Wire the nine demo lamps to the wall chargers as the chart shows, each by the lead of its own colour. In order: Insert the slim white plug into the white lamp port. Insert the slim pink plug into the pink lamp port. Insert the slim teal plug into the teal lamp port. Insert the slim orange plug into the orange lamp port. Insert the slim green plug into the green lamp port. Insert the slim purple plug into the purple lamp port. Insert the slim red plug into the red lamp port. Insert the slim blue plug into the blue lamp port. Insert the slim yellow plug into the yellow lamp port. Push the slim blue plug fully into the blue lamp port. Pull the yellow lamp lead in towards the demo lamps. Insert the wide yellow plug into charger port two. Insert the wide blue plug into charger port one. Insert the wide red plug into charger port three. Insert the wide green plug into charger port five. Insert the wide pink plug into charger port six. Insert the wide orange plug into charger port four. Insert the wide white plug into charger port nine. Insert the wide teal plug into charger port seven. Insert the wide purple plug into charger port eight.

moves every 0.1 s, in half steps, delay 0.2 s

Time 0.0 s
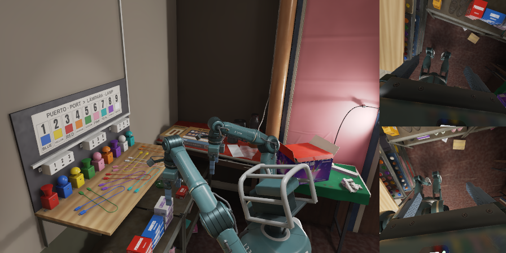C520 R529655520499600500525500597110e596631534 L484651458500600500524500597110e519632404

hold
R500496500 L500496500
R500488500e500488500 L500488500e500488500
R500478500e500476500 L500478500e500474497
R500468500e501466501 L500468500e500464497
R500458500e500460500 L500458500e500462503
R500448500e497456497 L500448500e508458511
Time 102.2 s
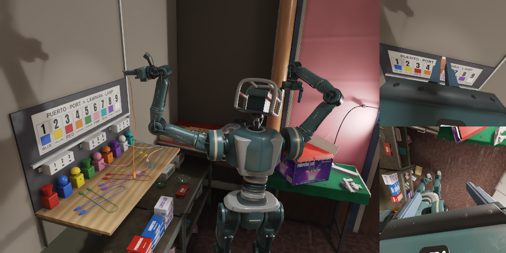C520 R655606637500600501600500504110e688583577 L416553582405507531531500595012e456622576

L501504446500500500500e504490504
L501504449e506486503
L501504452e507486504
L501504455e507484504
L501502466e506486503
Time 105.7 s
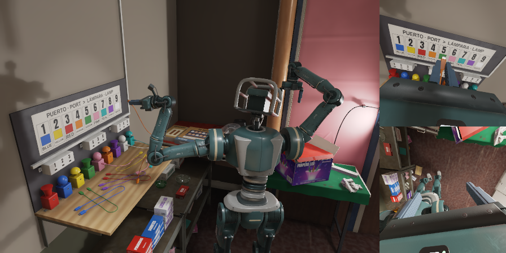C520 R655606637500600501600500504110e688582577 L421593582405511530530500595012e454659553

L510586577492502477500e501510499
L503590569491500470500e499500501
L492594561489500466500
L474600545488502464500
L461604529488502464500e509516486
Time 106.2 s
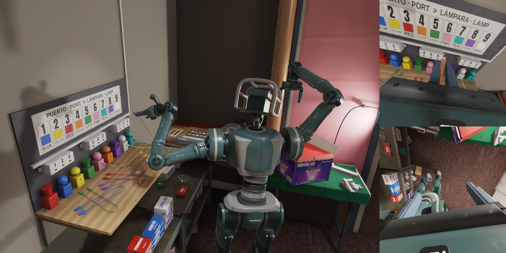C520 R655606637500600501600500504110e688583577 L423617602409531529530500595012e456663550

L454602522489500466500e507520490
L454602522489500469500
L456602523491500473500
L454600522492500474500
L456602520492502474500e504508496
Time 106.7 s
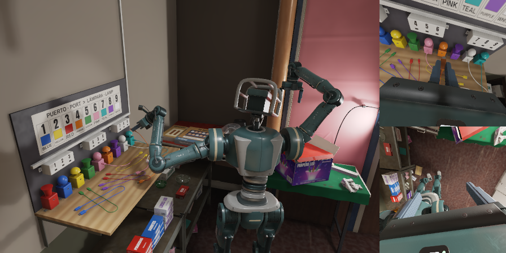C520 R655606637500600501600500504110e688583577 L413645611424560524530500595012e457666547

L454600522492502477500e501506504
L450596523493500481500e498502507
L444592523496500484500
L440588521497502489500
L436584520
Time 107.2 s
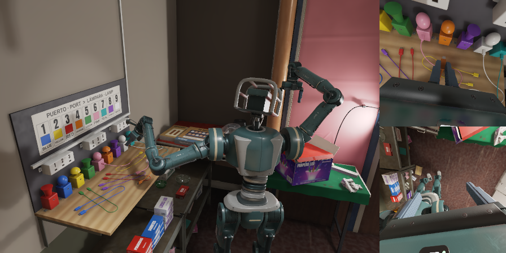C520 R655606637500600501600500504110e688582577 L400672617440577519530501595012e458667547

L435570521e491490522
L437556521e488486531
L447534520e490482529
L460516516
L479502509
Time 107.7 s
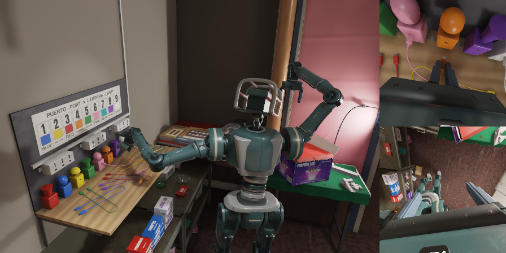C520 R655606637500600501600500504110e688583577 L384693622444581518531500595012e456664552

L493498504
hold
hold
hold
hold
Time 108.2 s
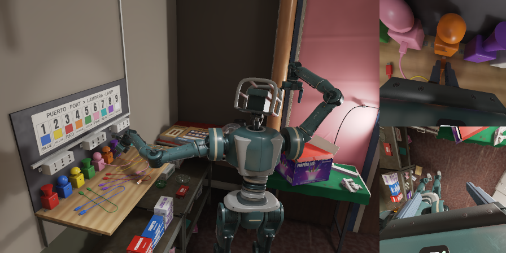C520 R655606637500600501600500504110e688582577 L378696624444581518531500595012e454661555

hold
hold
hold
hold
hold
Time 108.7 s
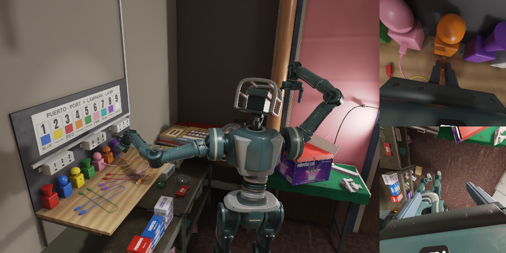C520 R655606637500600501600500504110e688582577 L378696624444581518531500595012e454661555

L501500501
hold
hold
hold
hold
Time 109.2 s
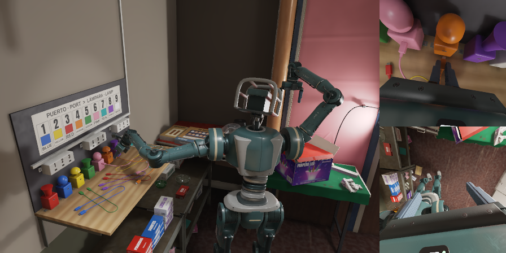C520 R655606637500600501600500504110e688582577 L379696624444580518531500595012e454661555

hold
hold
hold
hold
L490500501
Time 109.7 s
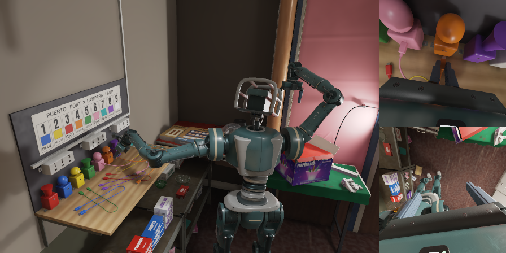C520 R655606637500600501600500504110e688582577 L379696624444581518531500595012e454661555

L483498502
L484498504
L489500503
L491502503
L491502503
